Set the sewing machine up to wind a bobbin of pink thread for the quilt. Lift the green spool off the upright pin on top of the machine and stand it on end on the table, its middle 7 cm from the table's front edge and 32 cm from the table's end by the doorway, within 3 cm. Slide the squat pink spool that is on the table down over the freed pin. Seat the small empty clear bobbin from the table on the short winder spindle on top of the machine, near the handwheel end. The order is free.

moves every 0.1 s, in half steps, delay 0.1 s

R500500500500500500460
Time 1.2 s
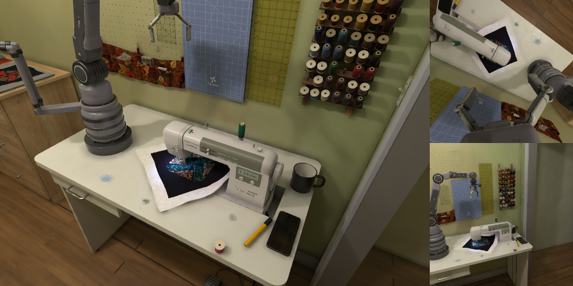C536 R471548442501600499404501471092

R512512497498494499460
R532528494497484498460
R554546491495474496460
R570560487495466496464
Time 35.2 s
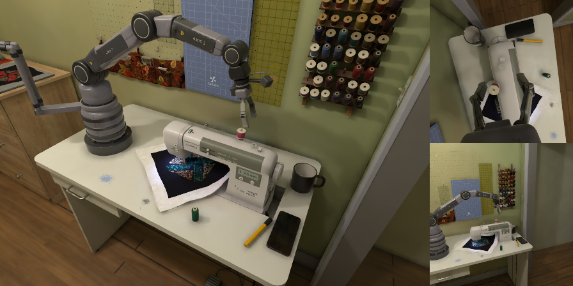C536 R531597418528595487457500410060

hold
hold
hold
hold
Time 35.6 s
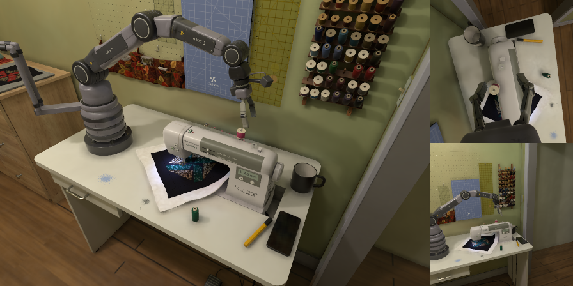C536 R531597418528595487457500410060

hold
hold
hold
hold
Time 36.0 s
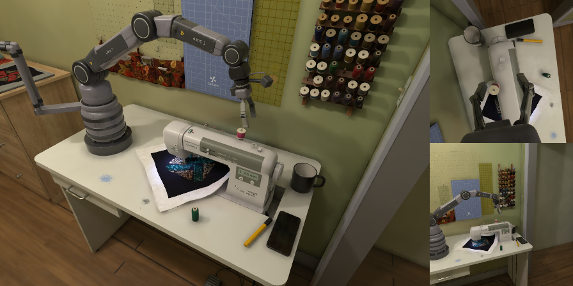C536 R531597418528595487457500410060

done
